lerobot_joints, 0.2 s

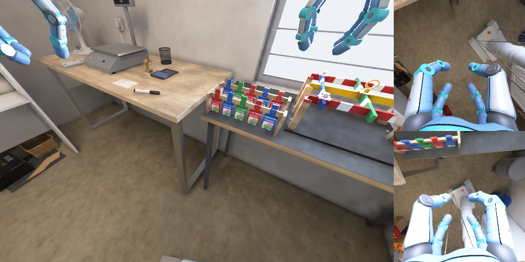R joints 93 51 -82 99 -79 83 51, 459 -159 1087, -1 1 -100, -96 -27 1, 48, tips 0 -31 123, 31 0 123, 0 31 123, -31 0 123. L joints 84 78 -78 126 -81 82 -22, 366 283 1082, 0 0 -100, 6 -100 0, 48, tips 0 31 123, 31 0 123, 0 -31 123, -31 0 123. Torso joints 533. Base. Head 8 42. Camera 159 12 1134, 73 10 -67, 14 -99 0
{"right_j1.pos": 93.0, "right_j2.pos": 50.6, "right_j3.pos": -82.3, "right_j4.pos": 99.0, "right_j5.pos": -78.9, "right_j6.pos": 82.7, "right_j7.pos": 50.5, "right_grip.pos": 38, "right_thumb_x.pos": 0.0, "right_thumb_y.pos": -31.0, "right_thumb_z.pos": 123.4, "right_index_x.pos": 31.0, "right_index_y.pos": 0.0, "right_index_z.pos": 122.7, "right_middle_x.pos": 0.0, "right_middle_y.pos": 30.7, "right_middle_z.pos": 122.9, "right_ring_x.pos": -31.2, "right_ring_y.pos": 0.0, "right_ring_z.pos": 123.2, "left_j1.pos": 84.1, "left_j2.pos": 78.3, "left_j3.pos": -77.6, "left_j4.pos": 126.1, "left_j5.pos": -81.2, "left_j6.pos": 81.7, "left_j7.pos": -21.7, "left_grip.pos": 38, "left_thumb_x.pos": 0.0, "left_thumb_y.pos": 31.0, "left_thumb_z.pos": 123.0, "left_index_x.pos": 31.3, "left_index_y.pos": 0.0, "left_index_z.pos": 123.0, "left_middle_x.pos": 0.0, "left_middle_y.pos": -30.8, "left_middle_z.pos": 123.2, "left_ring_x.pos": -31.3, "left_ring_y.pos": 0.0, "left_ring_z.pos": 122.6, "t1.pos": 533.3, "forward.pos": 0.0, "left.pos": 0.0, "turn_left.pos": 0.0, "pan.pos": 8.0, "tilt.pos": 42.1}

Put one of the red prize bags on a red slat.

{"right_j1.pos": 92.9, "right_j2.pos": 50.4, "right_j3.pos": -82.3, "right_j4.pos": 98.6, "right_j5.pos": -78.8, "right_j6.pos": 82.7, "right_j7.pos": 50.3, "right_grip.pos": 38, "right_thumb_x.pos": 0.0, "right_thumb_y.pos": -31.0, "right_thumb_z.pos": 123.4, "right_index_x.pos": 30.9, "right_index_y.pos": 0.0, "right_index_z.pos": 122.8, "right_middle_x.pos": 0.0, "right_middle_y.pos": 30.6, "right_middle_z.pos": 123.0, "right_ring_x.pos": -31.0, "right_ring_y.pos": 0.0, "right_ring_z.pos": 123.2, "left_j1.pos": 84.0, "left_j2.pos": 78.2, "left_j3.pos": -77.7, "left_j4.pos": 125.7, "left_j5.pos": -81.2, "left_j6.pos": 81.7, "left_j7.pos": -22.0, "left_grip.pos": 38, "left_thumb_x.pos": 0.0, "left_thumb_y.pos": 31.3, "left_thumb_z.pos": 123.0, "left_index_x.pos": 31.4, "left_index_y.pos": 0.0, "left_index_z.pos": 123.6, "left_middle_x.pos": 0.0, "left_middle_y.pos": -30.6, "left_middle_z.pos": 123.1, "left_ring_x.pos": -31.2, "left_ring_y.pos": 0.0, "left_ring_z.pos": 122.7, "t1.pos": 533.3, "forward.pos": 50.2, "left.pos": -0.7, "turn_left.pos": 2.0, "pan.pos": 8.0, "tilt.pos": 42.1}
